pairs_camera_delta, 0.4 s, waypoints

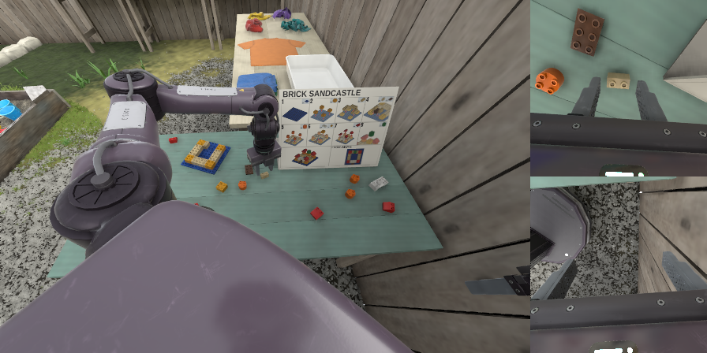R 438 194 320, 0 56 83, 100 -8 6, 110. L -4 -26 689, 0 56 83, 91 -35 24, 45. Base. Head 39 55. Camera 597, 0 -57 -82

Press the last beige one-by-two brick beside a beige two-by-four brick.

R: position x=+0 y=+0 z=+0 | L: position x=-1 y=+12 z=+19 | base forward=+0 left=+0 turn_left=+0.0 | head pan=-0.1 tilt=+0.0
